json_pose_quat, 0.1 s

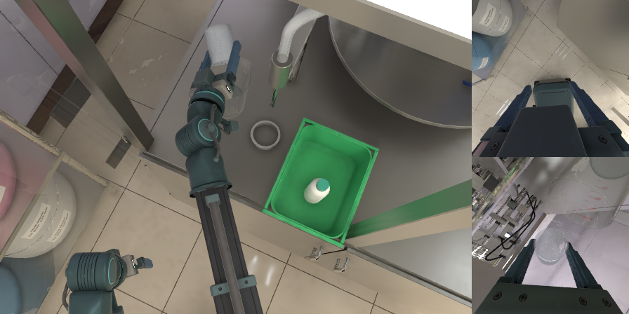R 916 -358 1026, 81 -48 -32, 28 81 -51, 59. L 559 -2 866, 0 0 -100, 0 -100 0, 80. Camera 480 -226 1791, 26 -10 -96, -35 -94 0
{"right": {"position": [0.916, -0.358, 1.026], "rotation": [0.495, -0.012, 0.813, -0.305], "gripper": 0.059}, "left": {"position": [0.559, -0.002, 0.866], "rotation": [0.001, -1.000, 0.000, 0.001], "gripper": 0.080}}

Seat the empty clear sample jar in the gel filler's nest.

{"right": {"rotation": [0.496, -0.012, 0.813, -0.305], "gripper": 0.053}, "left": {"rotation": [0.000, -1.000, 0.000, 0.000]}}
